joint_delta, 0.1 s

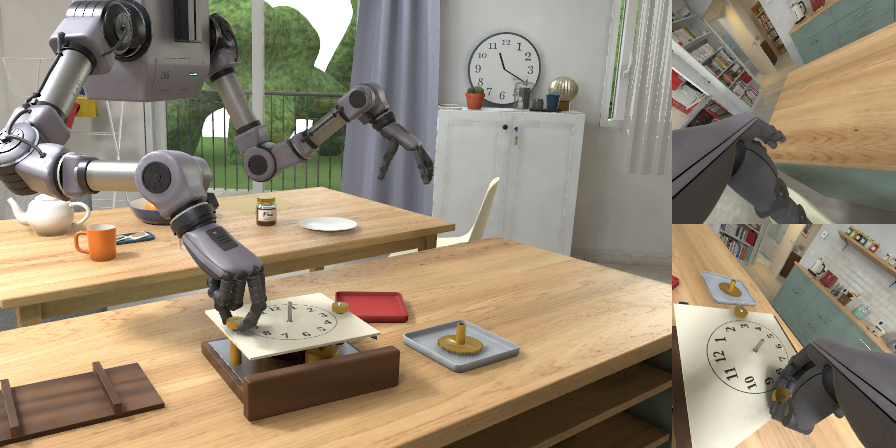R joints 0 50 94 41 -57 14, 488 -557 945, -1 0 -100, 99 -15 -1, 16, tips 16 31 123, 22 61 124, 5 63 125, -12 41 57, -27 39 53. L joints 20 2 109 2 -93 1, 549 280 1025, 0 0 -100, -100 0 0, 96, tips 15 12 123, 26 -105 124, 5 -106 125, -16 -106 122, -40 -102 103. Torso joints 537. Base. Camera 889 -1375 1301, -29 93 -23, 95 30 2

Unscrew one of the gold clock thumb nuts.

R544544425761492133485t499518494i499493498m500491496r500500500l500501498 L501499500499500499500 B500500500
